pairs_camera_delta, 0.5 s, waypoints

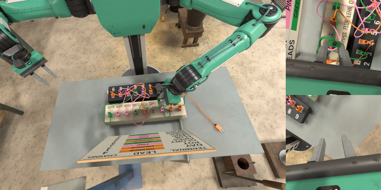R -440 -76 621, 27 56 78, -65 70 -28, 38. L 88 30 654, -37 46 81, -11 -89 45, 24. Camera 818, -7 -44 -90

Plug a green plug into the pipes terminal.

R: position x=+0 y=+0 z=+0 | L: position x=-23 y=+36 z=+51 rotation rx=-0.5 ry=-4.0 rz=+3.7 grip=-24
